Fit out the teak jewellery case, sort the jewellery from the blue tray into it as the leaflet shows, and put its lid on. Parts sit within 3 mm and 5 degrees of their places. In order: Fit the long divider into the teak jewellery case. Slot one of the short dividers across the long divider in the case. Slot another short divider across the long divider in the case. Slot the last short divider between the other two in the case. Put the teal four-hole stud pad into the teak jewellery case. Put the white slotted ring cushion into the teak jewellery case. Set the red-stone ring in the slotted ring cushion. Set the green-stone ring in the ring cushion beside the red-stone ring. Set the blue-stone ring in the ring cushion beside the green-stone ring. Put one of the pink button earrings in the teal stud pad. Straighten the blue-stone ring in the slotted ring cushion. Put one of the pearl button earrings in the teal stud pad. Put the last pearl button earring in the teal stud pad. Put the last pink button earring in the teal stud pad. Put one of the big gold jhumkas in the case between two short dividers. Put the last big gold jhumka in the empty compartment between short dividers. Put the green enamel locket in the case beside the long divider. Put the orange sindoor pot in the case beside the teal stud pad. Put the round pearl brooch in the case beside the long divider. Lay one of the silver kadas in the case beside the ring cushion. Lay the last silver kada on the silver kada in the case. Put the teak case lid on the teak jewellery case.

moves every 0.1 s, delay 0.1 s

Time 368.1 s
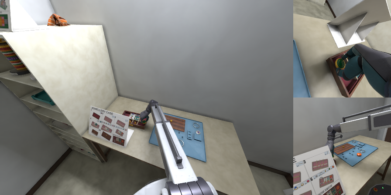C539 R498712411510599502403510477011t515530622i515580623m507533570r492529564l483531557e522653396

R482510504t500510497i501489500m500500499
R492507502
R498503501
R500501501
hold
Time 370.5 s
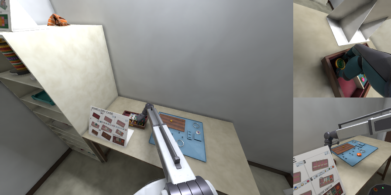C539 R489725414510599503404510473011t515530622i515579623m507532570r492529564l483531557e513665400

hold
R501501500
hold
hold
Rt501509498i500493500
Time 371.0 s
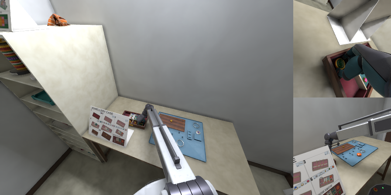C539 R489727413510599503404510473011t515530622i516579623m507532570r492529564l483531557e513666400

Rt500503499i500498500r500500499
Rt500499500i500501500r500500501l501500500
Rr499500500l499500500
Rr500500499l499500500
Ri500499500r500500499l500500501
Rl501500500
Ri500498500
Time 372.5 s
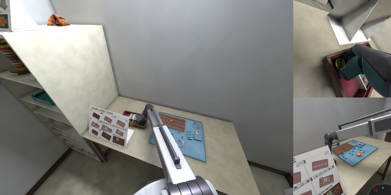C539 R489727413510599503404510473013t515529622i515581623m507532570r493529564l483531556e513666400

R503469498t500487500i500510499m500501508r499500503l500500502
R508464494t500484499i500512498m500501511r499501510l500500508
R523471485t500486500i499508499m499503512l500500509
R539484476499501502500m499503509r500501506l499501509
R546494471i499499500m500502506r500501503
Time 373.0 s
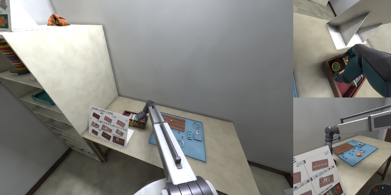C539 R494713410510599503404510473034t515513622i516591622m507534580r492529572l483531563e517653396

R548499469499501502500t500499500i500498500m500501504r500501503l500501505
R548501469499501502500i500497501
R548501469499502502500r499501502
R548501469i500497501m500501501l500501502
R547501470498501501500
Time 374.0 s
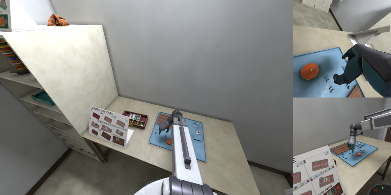C539 R543711376501600501403502478036t515510622i515585622m506537587r491531578l482532570e563653362

R525519484
R515517492
R508511496
R503505499
R501502500500500500500
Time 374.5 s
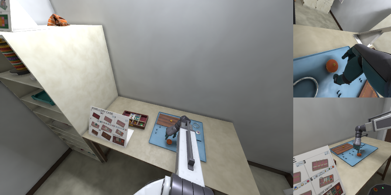C539 R555718368500600500402500479036t515510622i515585622m506537587r491531578l482532570e573659356

hold
R500500501
hold
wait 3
R499504498
R499508495
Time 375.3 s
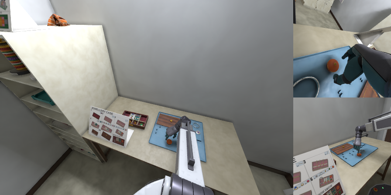C539 R556718368500600500402500479036t515510622i515585622m506537587r491531578l482532570e573659356

R499512494
R499514495
R500515497
R500513499
R500509501
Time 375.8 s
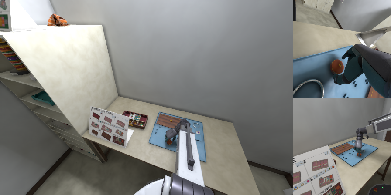C539 R555725365500600500402500479036t515510622i515585622m506537587r491531578l482532570e573664353

R500506501
hold
hold
hold
Rt500501500i500491501
Rt500502500i500490500
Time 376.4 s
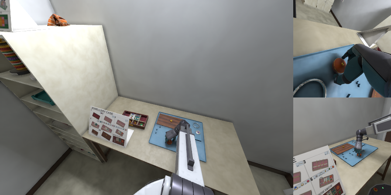C539 R555728365500600500402500479036t515510622i515585622m506537587r491531578l482532570e573667354

Rt500503500i500493500
Rt500503500i500499500
Rt500503500i500498500
Rt500503500i500496500
Rt500504500i500495500
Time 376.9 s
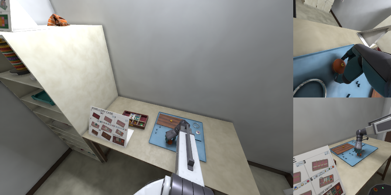C539 R555728365500600500402500479028t515514622i516577623m506537587r491531578l482532570e573667354

Rt500501500i500499500
Rt500506499i500494499m500499499r500500499l501500500
Rt501512498i501488499m500498496r501499496l501499497
Rt501516497i501484498l502499496
Rm500498496r500499496
Rt501517497i502483497m500498496r500499496l502500496
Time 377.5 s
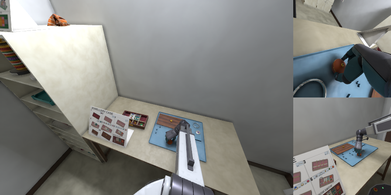C539 R555728365500600500402500479023t515516622i515573623m506535584r492531576l482531568e573667354

R500501501m500498496r500499496l501499496
Rm500499496r500499496
Rt501518496m500499496r500499496l501499496
Rm500499496r500499496
R500499501m500499496r500499496l501500497
R500496500m500499496r500499496
R500488500m500499496r500499496l500501499
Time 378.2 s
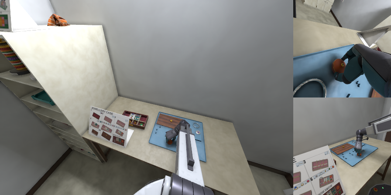C539 R555728365500600500402500479022t515516622i515573623m507532576r492529569l484530560e573667354

R500478501
R500473501t501517497m500500497r500500497l500501499
R499473500
R499480500
R500491501
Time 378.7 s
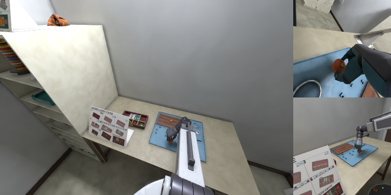C539 R555716365500600500402500479021t515516622i515573623m507532571r492528565l483531557e573657353

Rm500501499r500501498
hold
hold
hold
B501500500
B509502500
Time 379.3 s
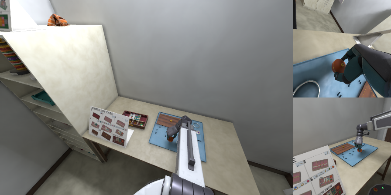C539 R555714365500600500402500479022t515516622i515573623m507533570r493529564l483531557e573655353

B524505500
B538509500
B546510500
B545510500
B538509500
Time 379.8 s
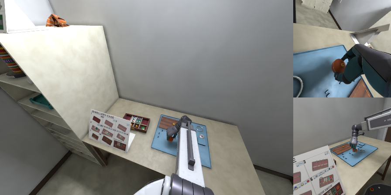C539 R554712371500600500403500477022t515516622i515573623m507533570r493529564l483531557e572654360

B525506500
hold
hold
hold
hold
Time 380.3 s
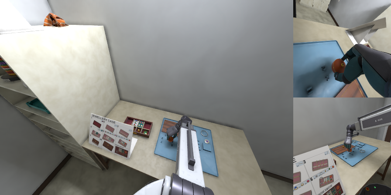C539 R554715364500600500402500478022t515516622i515573623m507533570r493529564l483531557e571656353

hold
R495495505
R488490509500499499500
R478491517500497499500
R469494524500496499500
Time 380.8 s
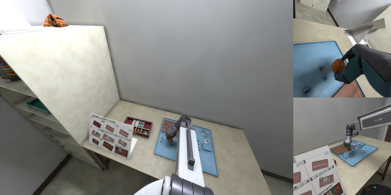C539 R551713367500600500403500477022t515516622i515573623m507533570r493529564l483531557e569654355

R463497530501495498500
R459499533501494498500
R456500534501494498500
R456500534501495498500
R457500533501495499500
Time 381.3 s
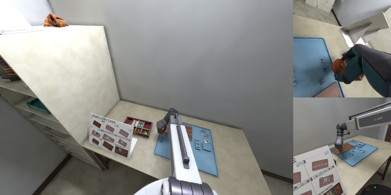C539 R531711383505600501405505468022t515516622i515573623m507533570r493529564l483531557e551653371

R457500534501495499500
R457500534502495498500
R458501533502495498500
R465505527501495499500
R474509521501496500500
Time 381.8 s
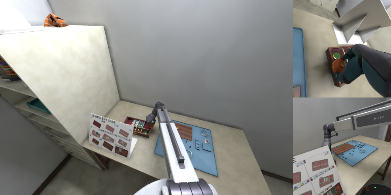C539 R509711400509600503409510459022t515516622i515573623m507533570r493529564l483531557e529652390

R485509513
R493507506
R498504502
R499501501
hold
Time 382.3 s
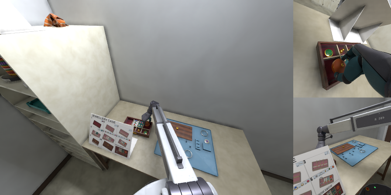C539 R501715406509599504411510456022t515516622i515573623m507533570r493529564l483531557e521656396

hold
hold
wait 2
R501504501
R501510501500500499500
R500516501
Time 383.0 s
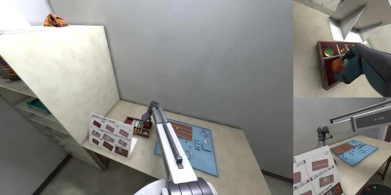C539 R501716407509599504411510456022t515516622i515573623m507533570r493529564l483531557e521656396

R500519500
R500519500
R501516501
R501511501
R500507500
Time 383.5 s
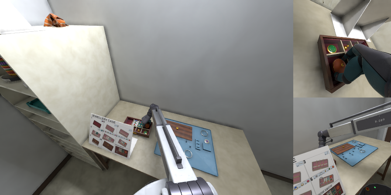C539 R501725407510599504411511456022t515516622i515573623m507533570r493529564l483531557e521664397

R500503500
hold
hold
Rt500509499i501491499
Rt500499500i500499500r500500499
Ri500501500r500501500
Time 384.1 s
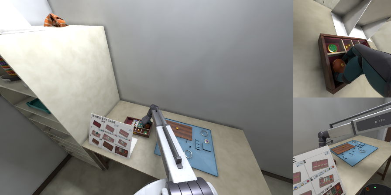C539 R501727407510599504411511456022t515516622i516573623m507533570r493529564l483531557e521666397

Rr499500500
Rt500500499i500501500r499500500
Rt500499500i500501500r500500499
Rt500495500i500505500m500500501r501500500l500500501
Ri500508500m500501508r500501506l500500502
